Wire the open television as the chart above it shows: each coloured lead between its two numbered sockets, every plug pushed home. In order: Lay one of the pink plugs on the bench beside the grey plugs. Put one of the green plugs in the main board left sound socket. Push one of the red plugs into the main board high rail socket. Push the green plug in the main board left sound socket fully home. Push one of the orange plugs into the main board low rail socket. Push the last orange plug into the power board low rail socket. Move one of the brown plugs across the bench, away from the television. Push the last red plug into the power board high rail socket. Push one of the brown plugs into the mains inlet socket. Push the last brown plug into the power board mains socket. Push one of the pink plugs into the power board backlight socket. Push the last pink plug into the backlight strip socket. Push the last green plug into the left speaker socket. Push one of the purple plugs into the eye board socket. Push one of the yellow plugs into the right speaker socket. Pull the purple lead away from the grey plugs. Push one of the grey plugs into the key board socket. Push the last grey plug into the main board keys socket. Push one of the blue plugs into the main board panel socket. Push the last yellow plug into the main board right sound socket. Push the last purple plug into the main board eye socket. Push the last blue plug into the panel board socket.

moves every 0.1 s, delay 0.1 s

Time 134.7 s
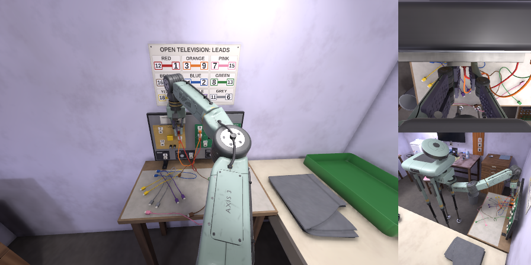C527 R474576406499599517600500506013e521549325 E497527

R500501501
hold
hold
R500501501501500501510
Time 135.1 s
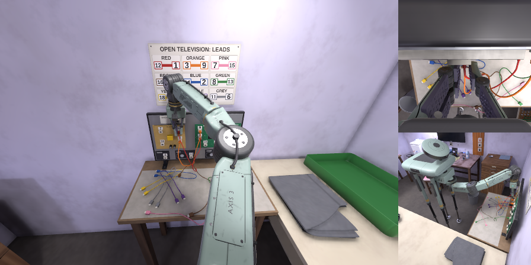C527 R474576405499598518600500505013e522549324 E497527

R499501501501500501509
hold
hold
R501500500500500500540
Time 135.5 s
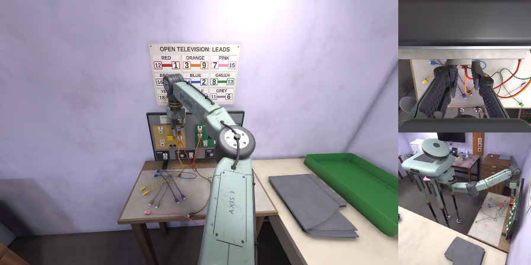C527 R473576405498598519600501505022e523549324 E497527

R501498496500500500540
R501497490500500500540
R502495480501500500540
R503494470500500500537
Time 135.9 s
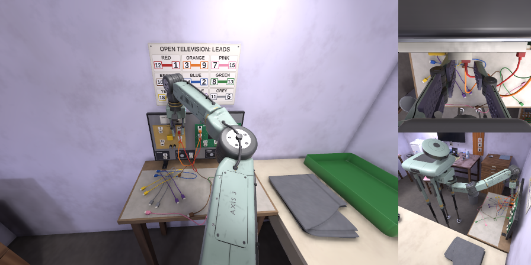C527 R474575403498598519600501505033e524548324 E497527

R502494460500500500500e530492484
R501497454501501500500e533492480
R499504451503503500500e535495478
R497511452506506500500e533497478
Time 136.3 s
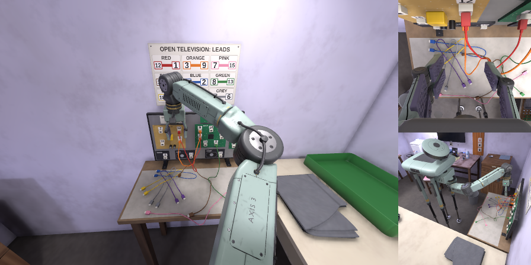C527 R474573388499598522600500505068e537546317 E497527

R493520455510509500500e530504483
R490526459514512500500e523512491
R489531464516513499500
R489535468516513498500e504507500
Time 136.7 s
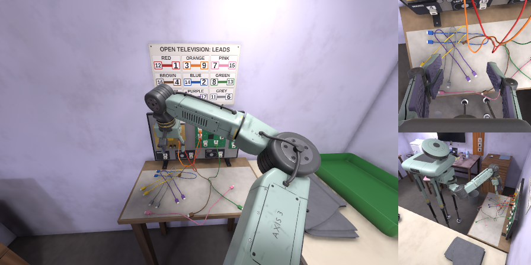C527 R472581369503593536600500492070e549547310 E497527

R489536475514513497500e495510510
R489537482513512498500e486509515
R491530489510509498500
R495520493507506498500
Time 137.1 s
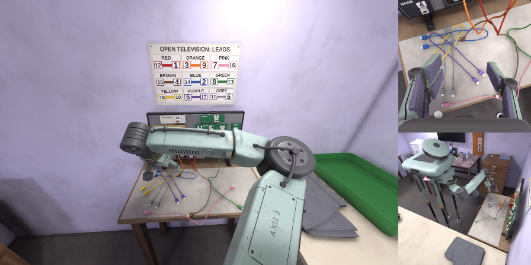C527 R467596358514582555596501474070e548550313 E497527

R497509496
R499504499501501500500
R500501500
hold
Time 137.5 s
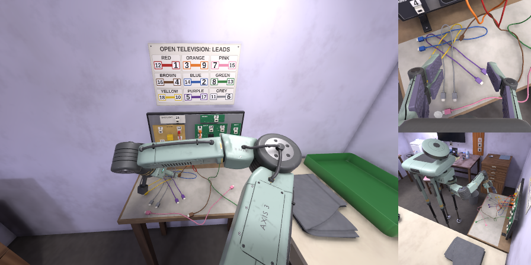C527 R466601356519578560595501468070e544550315 E497527

R501500499499499500460
R503501497500494500460
R506502494500488501460
R511505489500477502460e545519474
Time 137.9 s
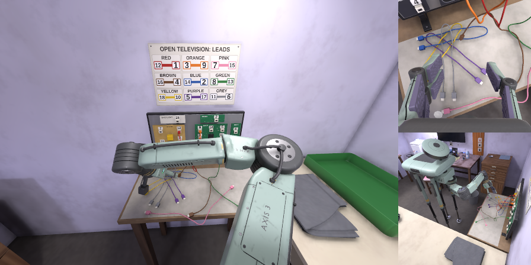C527 R466602356517578560596501471066e546551314 E497527

R516507485500467503463e563533458
R520508481500460504500e571550443
R520508480500458505500e564562435
R520508481499458505500
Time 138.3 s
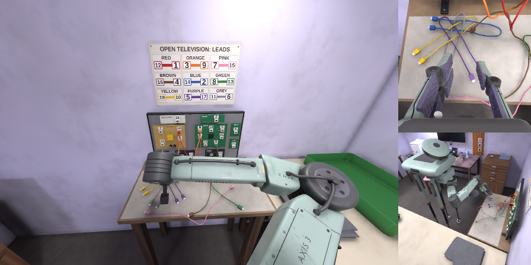C527 R472605350487578561599505515033e569564298 E497527

R519508483499459505500
R520509486498459504500
R521511488497459504500
R522513491497458503500
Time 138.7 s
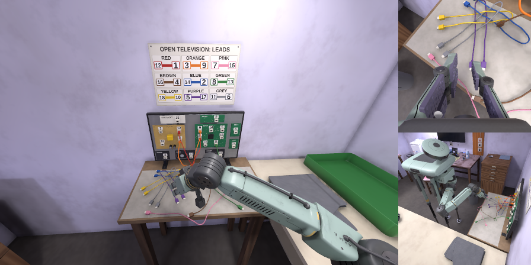C527 R480608342451577540573511568022e584590275 E497527

R523515494496457503500
R523516496495456502500
R522516496495457501500e487509529
R519518496496463500500e487502529
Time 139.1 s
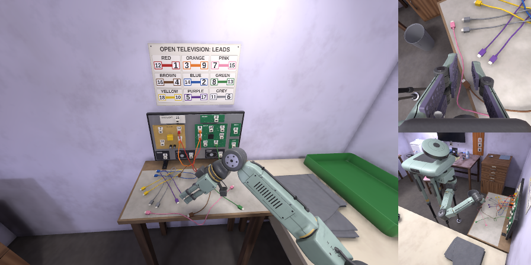C527 R490614339435576500520517597022e581606275 E497527

R516521496497470499500e488503524
R510520497498480499500e491503516
R504516499499490499500
R501510500
